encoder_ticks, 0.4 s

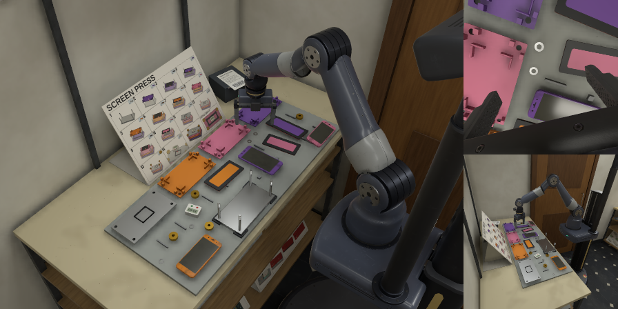R joints 18 51 70 0 59 36, 571 -168 105, 0 0 -100, -81 -59 0, 110. Torso joints 556. Base. Camera -94 852 1153, 42 -57 -71, -80 -60 -1
2254,2625,2842,2045,2724,2457,110,556,0,0,2048

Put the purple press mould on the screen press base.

2328,2769,2587,2040,2832,2637,110,556,0,0,2048
